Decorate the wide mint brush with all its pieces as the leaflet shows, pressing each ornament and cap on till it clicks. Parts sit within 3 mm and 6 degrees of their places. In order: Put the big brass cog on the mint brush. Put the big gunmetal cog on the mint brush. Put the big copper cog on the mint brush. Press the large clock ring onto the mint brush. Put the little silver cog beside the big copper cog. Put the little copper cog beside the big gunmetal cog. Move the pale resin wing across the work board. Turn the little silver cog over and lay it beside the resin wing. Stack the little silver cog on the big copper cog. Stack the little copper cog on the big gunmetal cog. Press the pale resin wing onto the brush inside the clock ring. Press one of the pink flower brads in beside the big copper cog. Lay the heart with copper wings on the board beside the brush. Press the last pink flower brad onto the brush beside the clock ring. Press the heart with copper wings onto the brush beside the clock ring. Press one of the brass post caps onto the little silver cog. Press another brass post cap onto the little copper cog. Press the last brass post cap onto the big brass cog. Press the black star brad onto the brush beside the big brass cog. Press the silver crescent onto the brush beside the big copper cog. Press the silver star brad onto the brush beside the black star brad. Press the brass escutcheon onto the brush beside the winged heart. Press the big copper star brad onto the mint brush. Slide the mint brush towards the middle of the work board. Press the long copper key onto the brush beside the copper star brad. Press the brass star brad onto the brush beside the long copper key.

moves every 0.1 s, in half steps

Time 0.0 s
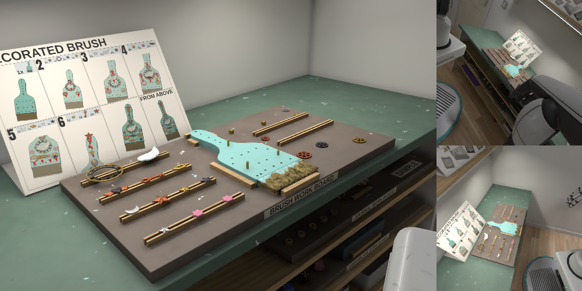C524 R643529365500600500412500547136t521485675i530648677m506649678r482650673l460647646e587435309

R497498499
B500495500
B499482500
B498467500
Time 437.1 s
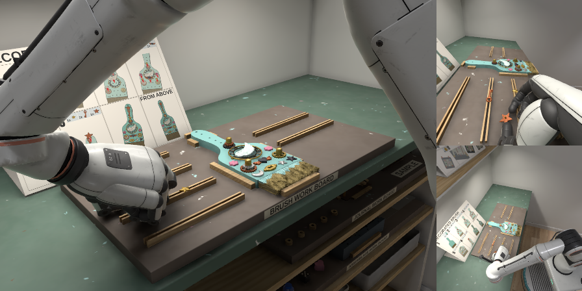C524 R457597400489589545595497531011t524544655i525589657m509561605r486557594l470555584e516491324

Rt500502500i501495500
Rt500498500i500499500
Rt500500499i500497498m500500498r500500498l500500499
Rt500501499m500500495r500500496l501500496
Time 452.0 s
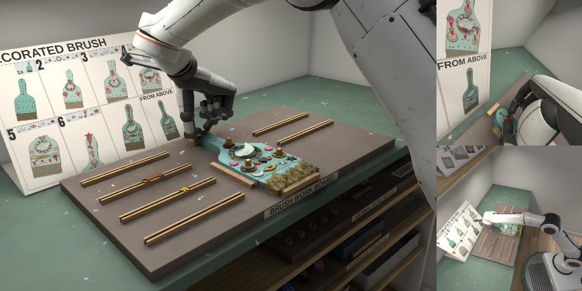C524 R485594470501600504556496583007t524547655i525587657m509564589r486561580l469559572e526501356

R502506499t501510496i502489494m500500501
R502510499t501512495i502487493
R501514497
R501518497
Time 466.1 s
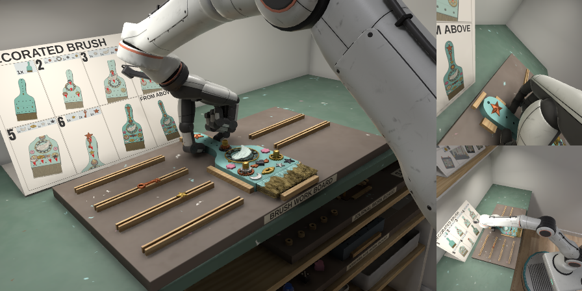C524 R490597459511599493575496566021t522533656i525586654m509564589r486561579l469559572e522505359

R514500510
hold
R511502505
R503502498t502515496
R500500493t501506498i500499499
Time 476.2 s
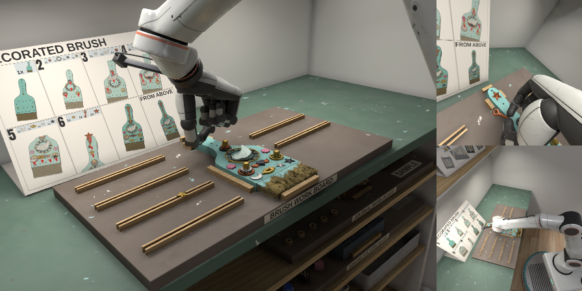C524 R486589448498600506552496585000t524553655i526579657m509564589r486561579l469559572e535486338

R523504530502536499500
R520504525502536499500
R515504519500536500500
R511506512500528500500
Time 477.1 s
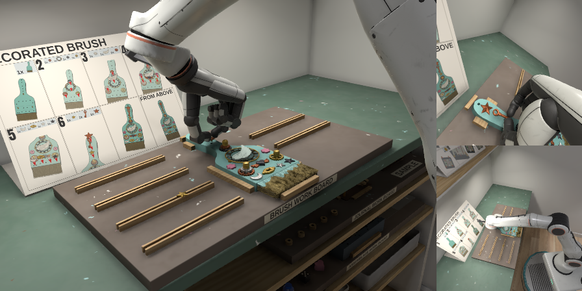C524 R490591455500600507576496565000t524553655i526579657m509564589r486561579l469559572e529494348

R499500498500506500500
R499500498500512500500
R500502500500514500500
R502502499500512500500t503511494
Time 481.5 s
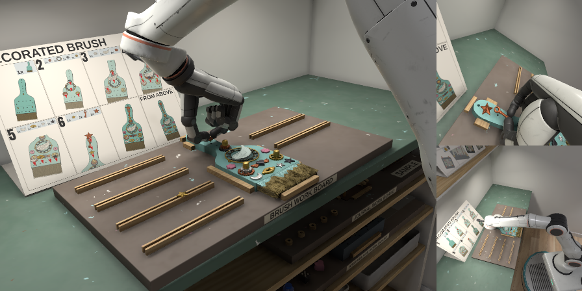C524 R489591455498600508581497558000t525554654i526579656m509564589r486561579l469559572e527495349

hold
R502498499493488493500
R501498502487476487500
R501500502490482490500
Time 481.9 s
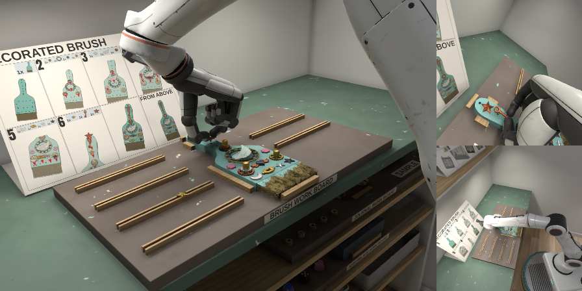C524 R490591455503600503575496566000t525554654i526579656m509564589r486561579l469559572e527496350

hold
R501500497
R502500499
hold
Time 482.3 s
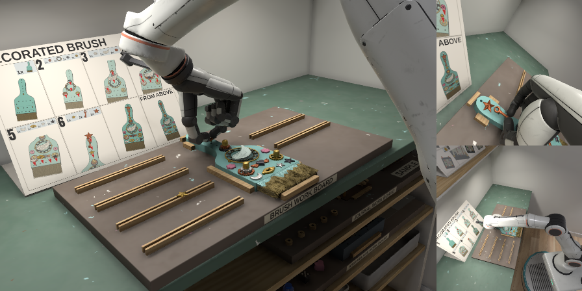C524 R490591455505600502574495568000t525554654i526579656m509564589r486561579l469559572e527496350

hold
hold
R501500497
R501502497
R502504499
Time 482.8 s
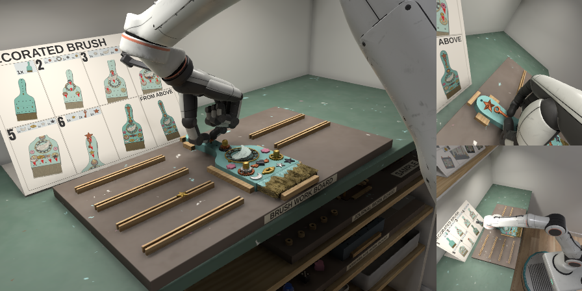C524 R490592455505600502574495568000t525554654i526579656m509564589r486561579l469559572e527496350

R502506499
R502506499
R502506499
hold
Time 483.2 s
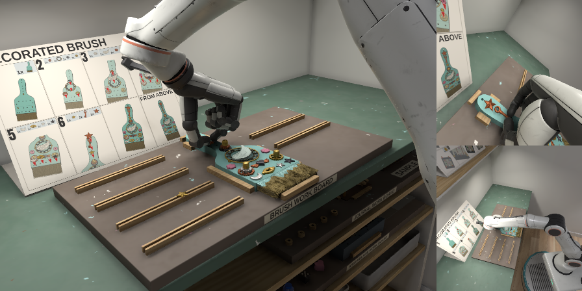C524 R490594455505600502574495568000t525554654i526579656m509564589r486561579l469559572e526497351

R502500499
R502502499
hold
R502504499
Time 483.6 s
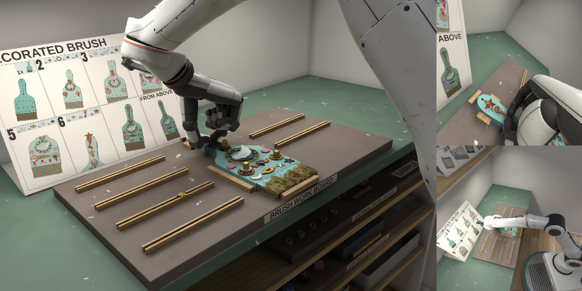C524 R490594455505600502574495568000t525554654i526579656m509564589r486561579l469559572e526497351

hold
hold
R502500499
R500500500
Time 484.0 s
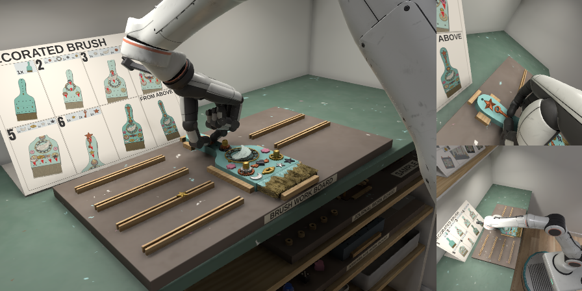C524 R490594455505600502574495568000t525553654i526579656m509564589r486561579l469559572e526497351

R502500499
R503498498
hold
R502500499
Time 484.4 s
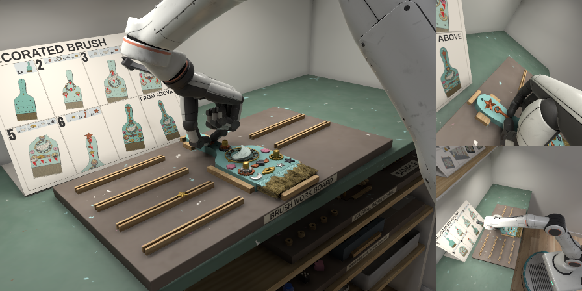C524 R490594455505600502574495568000t525553654i526579656m509564589r486561579l469559572e527496351

R502502499
R502504499
R502504496
hold
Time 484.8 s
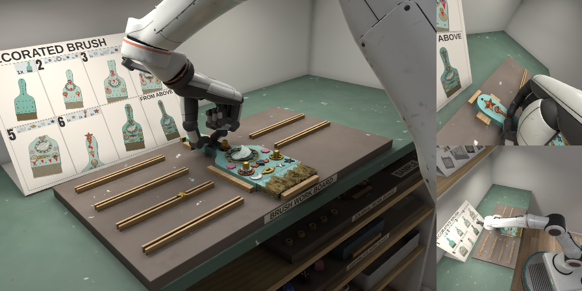C524 R490594455505600502574495568000t525553654i526579656m509564589r486561579l469559572e526496351

R502502496
R499500496
hold
R498498497
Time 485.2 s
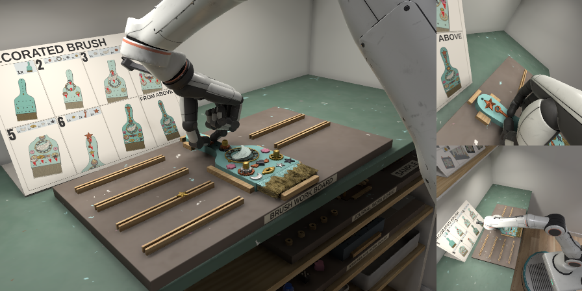C524 R490594455505600502574495567000t525553654i526579656m509564589r486561579l469559572e526496351

R499498498
R499502498
hold
R499504498
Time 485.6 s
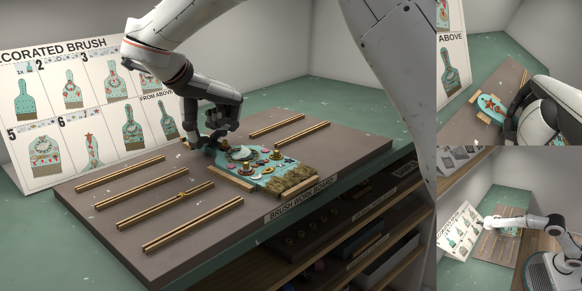C524 R490594455505600502574495567000t525553654i526579656m509564589r486561579l469559572e526497351

hold
R501504497
R501506497
hold
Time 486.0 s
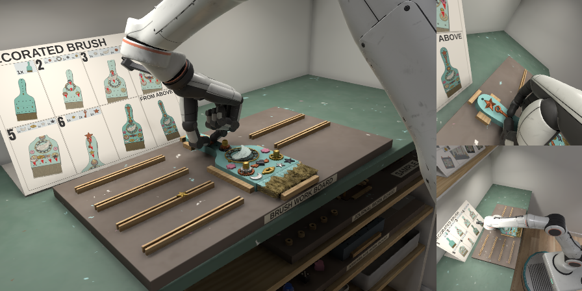C524 R490594455504600502574495567000t525554654i526580656m509564589r486561579l469559572e526497351

R501504497
hold
R502504499
R500502500
R498500501
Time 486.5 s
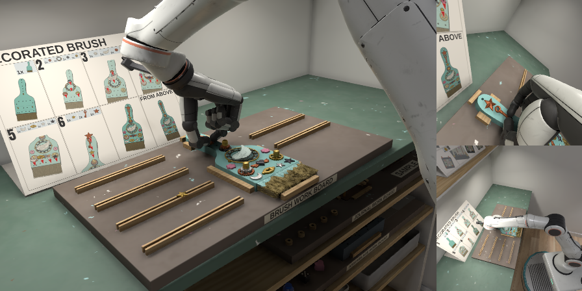C524 R490594455505600502574496567000t525553654i526580656m509564589r486561579l469559572e526497351

hold
R502498503
R502498499
R502500499
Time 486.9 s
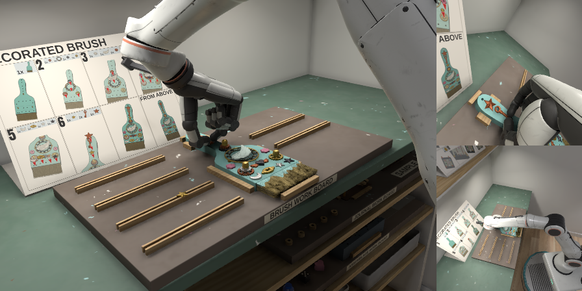C524 R490594455505600502574496568000t525553654i526579656m509564589r486561579l469559572e526497351

R501502497
hold
R502504499
hold
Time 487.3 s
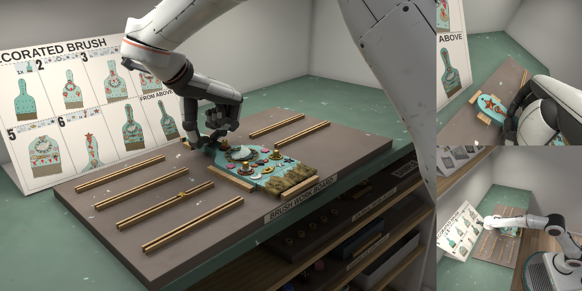C524 R490594455505600502574495568000t524553654i526580656m509564589r486561579l469559572e526497351

R506502498
R506500498
hold
R507498495
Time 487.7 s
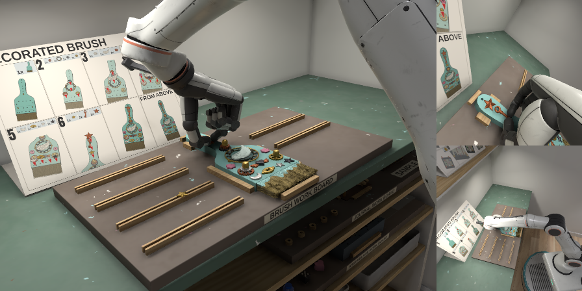C524 R490594455505600502574495568000t525553654i526579656m509564589r486561579l469559572e526497351

hold
R505502497
hold
R502504496
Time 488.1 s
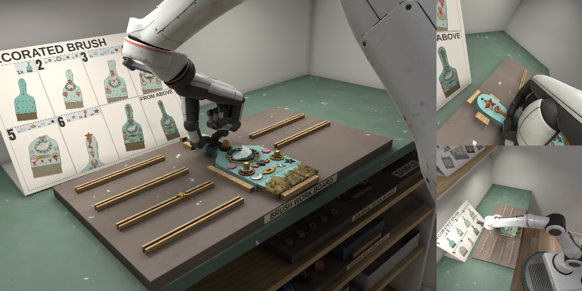C524 R491594455505600502574495568000t525553654i526579656m509564589r486561579l469559572e527496351

R502504499
R501502497
R498500494
hold
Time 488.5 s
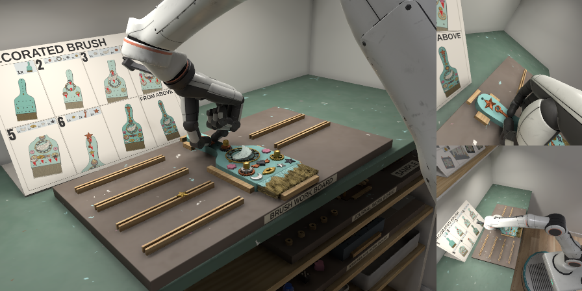C524 R490594454505600502574495567000t525553654i526580656m509564589r486561579l469559572e527496351

hold
R499498496
R497500495
R498502497
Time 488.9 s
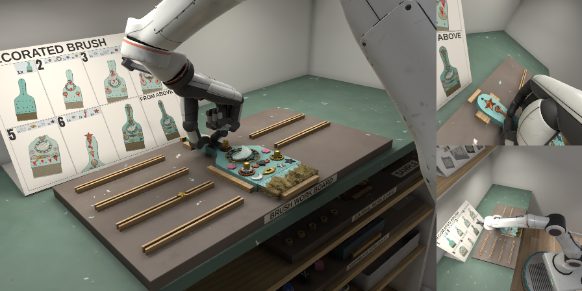C524 R490594454505600502574495567000t525554654i526580656m509564589r486561579l469559572e527496350

R498504497
R501504497
R501506497t500510496i502489494
hold
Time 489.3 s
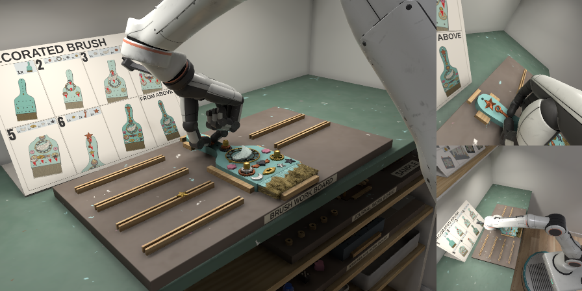C524 R490594454504600502574495567000t525554654i526580656m509564589r486561579l469559572e527496350

hold
R502506499
R501504497
R496502498
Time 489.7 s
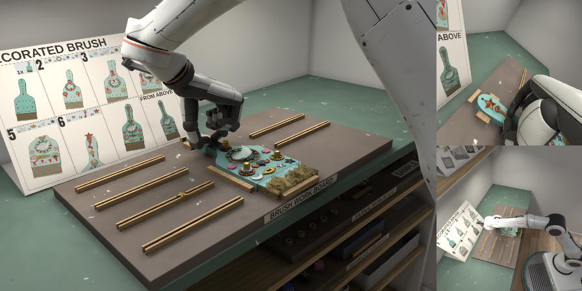C524 R490594454504600502574495567000t525554654i526580656m509564589r486561579l469559572e527496350

hold
R494500499
R496498501
R499500498
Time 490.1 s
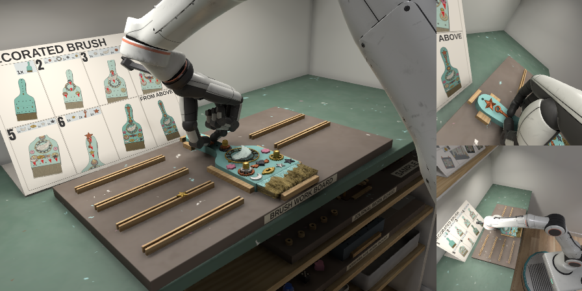C524 R490594454505600502574496567000t524554655i526580657m509564589r486561579l469559572e526497351

R503502498
hold
R501504497
hold
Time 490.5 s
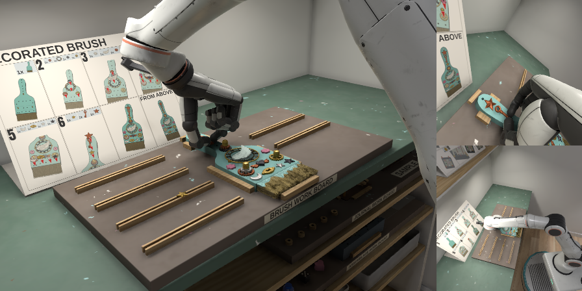C524 R490594454505600502574495567000t524554654i526580657m509564589r486561579l469559572e526496351

R498502501
hold
R496500501
R497498502
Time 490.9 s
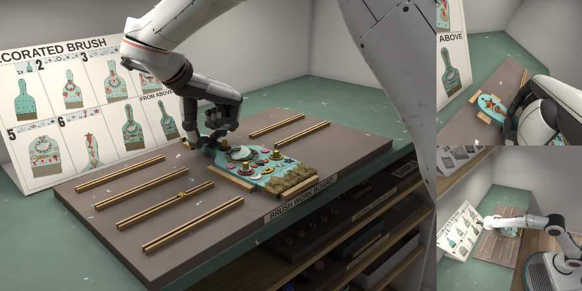C524 R489594455505600502574496567000t524554655i526580657m509564589r486561579l469559572e526497351

R501498502
R504500499
R503502498
R503504498
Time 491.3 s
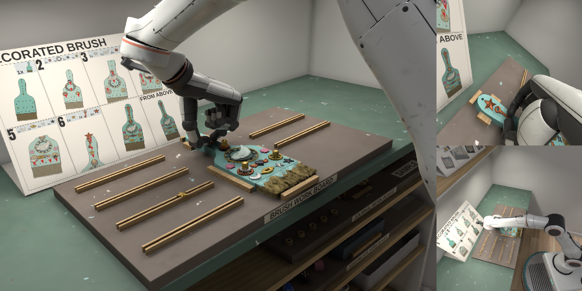C524 R490594455505600502574495568000t524554655i526580657m509564589r486561579l469559572e526497351

hold
R502504499
R501502502
R504500502
